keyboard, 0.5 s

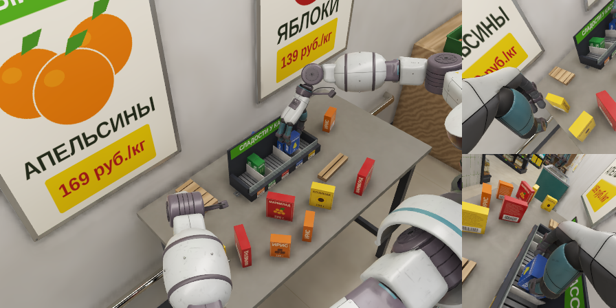R 179 1193 1288, -1 100 -1, -75 -1 -66, 48, tips 22 24 153, 34 92 155, 9 92 154. L -182 1067 781, 0 100 0, 41 0 -91, 20, tips 21 -38 153, 34 -78 154, 9 -79 155. Base. Camera 1338, -4 70 71, 100 5 0

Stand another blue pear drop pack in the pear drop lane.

R> d4 f11 w5 k4 q1 j5 x14 L> x1
